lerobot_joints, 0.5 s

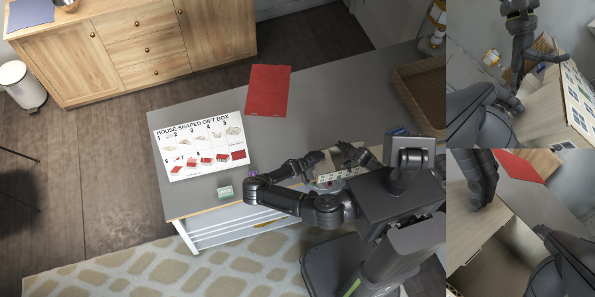R joints -2 10 -31 114 -14 -79 38, 415 -84 809, -5 0 -100, 100 -8 -5, 81, tips 14 -32 89, 23 122 80, 4 133 80, -15 123 81, -32 104 71. L joints 63 44 -111 98 31 6 26, 436 43 825, 15 -38 -91, -28 87 -41, 55, tips 13 -5 105, 18 -70 105, 5 -74 107, -11 -74 102, -23 -75 91. Torso joints 773. Base. Camera -323 552 2518, 51 -6 -86, -30 -95 -12
{"right_j1.pos": -2.1, "right_j2.pos": 9.7, "right_j3.pos": -31.2, "right_j4.pos": 113.6, "right_j5.pos": -13.5, "right_j6.pos": -79.1, "right_j7.pos": 37.7, "right_grip.pos": 100, "right_thumb_x.pos": 13.7, "right_thumb_y.pos": -31.6, "right_thumb_z.pos": 89.1, "right_index_x.pos": 22.5, "right_index_y.pos": 121.6, "right_index_z.pos": 79.5, "right_middle_x.pos": 3.5, "right_middle_y.pos": 133.3, "right_middle_z.pos": 79.8, "right_ring_x.pos": -14.6, "right_ring_y.pos": 122.8, "right_ring_z.pos": 80.9, "right_little_x.pos": -32.3, "right_little_y.pos": 104.1, "right_little_z.pos": 71.1, "left_j1.pos": 63.3, "left_j2.pos": 43.7, "left_j3.pos": -111.2, "left_j4.pos": 98.2, "left_j5.pos": 31.3, "left_j6.pos": 5.7, "left_j7.pos": 25.7, "left_grip.pos": 68, "left_thumb_x.pos": 12.6, "left_thumb_y.pos": -4.6, "left_thumb_z.pos": 105.0, "left_index_x.pos": 17.8, "left_index_y.pos": -69.9, "left_index_z.pos": 105.4, "left_middle_x.pos": 4.6, "left_middle_y.pos": -74.3, "left_middle_z.pos": 107.1, "left_ring_x.pos": -10.6, "left_ring_y.pos": -74.4, "left_ring_z.pos": 102.1, "left_little_x.pos": -23.4, "left_little_y.pos": -75.4, "left_little_z.pos": 91.5, "t1.pos": 772.6, "forward.pos": 0.0, "left.pos": 0.0, "turn_left.pos": 0.0}

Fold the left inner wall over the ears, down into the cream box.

{"right_j1.pos": -2.7, "right_j2.pos": 10.1, "right_j3.pos": -31.3, "right_j4.pos": 114.3, "right_j5.pos": -14.2, "right_j6.pos": -78.2, "right_j7.pos": 38.0, "right_grip.pos": 100, "right_thumb_x.pos": 12.3, "right_thumb_y.pos": -30.7, "right_thumb_z.pos": 89.8, "right_index_x.pos": 22.5, "right_index_y.pos": 118.2, "right_index_z.pos": 84.0, "right_middle_x.pos": 3.5, "right_middle_y.pos": 129.1, "right_middle_z.pos": 85.8, "right_ring_x.pos": -15.4, "right_ring_y.pos": 120.8, "right_ring_z.pos": 83.1, "right_little_x.pos": -32.4, "right_little_y.pos": 104.6, "right_little_z.pos": 70.7, "left_j1.pos": 50.5, "left_j2.pos": 47.6, "left_j3.pos": -97.0, "left_j4.pos": 99.6, "left_j5.pos": 31.4, "left_j6.pos": 5.9, "left_j7.pos": 21.9, "left_grip.pos": 66, "left_thumb_x.pos": 13.0, "left_thumb_y.pos": -5.3, "left_thumb_z.pos": 104.7, "left_index_x.pos": 17.8, "left_index_y.pos": -72.8, "left_index_z.pos": 105.4, "left_middle_x.pos": 4.8, "left_middle_y.pos": -68.8, "left_middle_z.pos": 106.0, "left_ring_x.pos": -10.6, "left_ring_y.pos": -74.0, "left_ring_z.pos": 102.2, "left_little_x.pos": -23.3, "left_little_y.pos": -75.5, "left_little_z.pos": 91.8, "t1.pos": 773.0, "forward.pos": 0.0, "left.pos": 0.0, "turn_left.pos": 0.0}
